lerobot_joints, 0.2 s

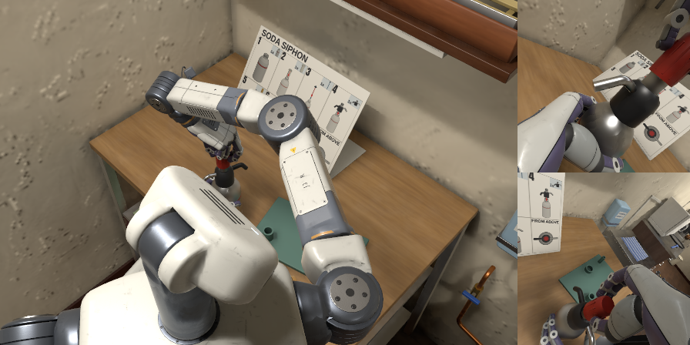R joints 98 1 -114 54 98 -112 160, 605 -97 261, 0 -2 -100, -38 -93 2, 29, tips 15 23 124, 24 68 125, 6 68 126, -10 43 56, -23 41 51. L joints 22 7 -45 75 -4 -9 105, 606 -105 105, 25 -93 -26, -97 -26 -1, 70, tips 16 -5 125, 21 -89 126, 4 -90 125, -12 -92 122, -27 -91 108. Torso joints 808. Base. Camera -269 -41 1240, 63 -10 -77, -17 -99 -1
{"right_j1.pos": 97.7, "right_j2.pos": 0.7, "right_j3.pos": -114.3, "right_j4.pos": 53.6, "right_j5.pos": 97.7, "right_j6.pos": -111.5, "right_j7.pos": 159.9, "right_grip.pos": 31, "right_thumb_x.pos": 14.9, "right_thumb_y.pos": 23.4, "right_thumb_z.pos": 124.5, "right_index_x.pos": 23.8, "right_index_y.pos": 67.5, "right_index_z.pos": 125.0, "right_middle_x.pos": 5.9, "right_middle_y.pos": 67.8, "right_middle_z.pos": 125.5, "right_ring_x.pos": -9.8, "right_ring_y.pos": 43.3, "right_ring_z.pos": 56.0, "right_little_x.pos": -22.7, "right_little_y.pos": 41.4, "right_little_z.pos": 50.9, "left_j1.pos": 21.7, "left_j2.pos": 7.3, "left_j3.pos": -45.3, "left_j4.pos": 75.4, "left_j5.pos": -4.2, "left_j6.pos": -9.0, "left_j7.pos": 105.3, "left_grip.pos": 73, "left_thumb_x.pos": 15.6, "left_thumb_y.pos": -4.8, "left_thumb_z.pos": 124.7, "left_index_x.pos": 20.9, "left_index_y.pos": -89.4, "left_index_z.pos": 125.6, "left_middle_x.pos": 4.2, "left_middle_y.pos": -90.0, "left_middle_z.pos": 125.3, "left_ring_x.pos": -12.4, "left_ring_y.pos": -91.9, "left_ring_z.pos": 121.6, "left_little_x.pos": -26.7, "left_little_y.pos": -91.4, "left_little_z.pos": 108.3, "t1.pos": 808.4, "forward.pos": 0.0, "left.pos": 0.0, "turn_left.pos": 0.0}

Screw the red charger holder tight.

{"right_j1.pos": 102.0, "right_j2.pos": 5.5, "right_j3.pos": -116.4, "right_j4.pos": 69.9, "right_j5.pos": 89.1, "right_j6.pos": -102.8, "right_j7.pos": 145.9, "right_grip.pos": 38, "right_thumb_x.pos": 14.8, "right_thumb_y.pos": 20.2, "right_thumb_z.pos": 124.5, "right_index_x.pos": 23.9, "right_index_y.pos": 71.5, "right_index_z.pos": 125.1, "right_middle_x.pos": 5.9, "right_middle_y.pos": 71.6, "right_middle_z.pos": 125.6, "right_ring_x.pos": -9.7, "right_ring_y.pos": 43.5, "right_ring_z.pos": 55.8, "right_little_x.pos": -22.6, "right_little_y.pos": 41.4, "right_little_z.pos": 50.6, "left_j1.pos": 21.8, "left_j2.pos": 7.4, "left_j3.pos": -45.4, "left_j4.pos": 75.6, "left_j5.pos": -4.0, "left_j6.pos": -9.4, "left_j7.pos": 105.4, "left_grip.pos": 57, "left_thumb_x.pos": 15.6, "left_thumb_y.pos": -31.8, "left_thumb_z.pos": 122.7, "left_index_x.pos": 20.9, "left_index_y.pos": -77.4, "left_index_z.pos": 126.6, "left_middle_x.pos": 4.2, "left_middle_y.pos": -86.0, "left_middle_z.pos": 125.3, "left_ring_x.pos": -11.5, "left_ring_y.pos": -86.0, "left_ring_z.pos": 121.6, "left_little_x.pos": -26.9, "left_little_y.pos": -91.3, "left_little_z.pos": 108.1, "t1.pos": 808.0, "forward.pos": 0.0, "left.pos": 0.0, "turn_left.pos": 0.0}
